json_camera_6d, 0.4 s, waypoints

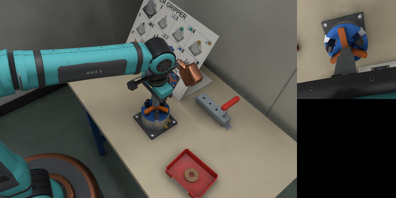R 26 14 911, 0 62 79, -59 -64 50, 0. Camera 840, 0 -62 -79
{"arm": {"position": [0.026, 0.014, 0.911], "rotation": [-0.809, 0.460, -0.366, -0.588, -0.637, 0.498], "gripper": 0.000}}

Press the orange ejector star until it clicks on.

{"arm": {"position": [-0.001, 0.028, 0.896], "rotation": [-0.814, 0.456, -0.360, -0.581, -0.642, 0.501], "gripper": 0.000}}
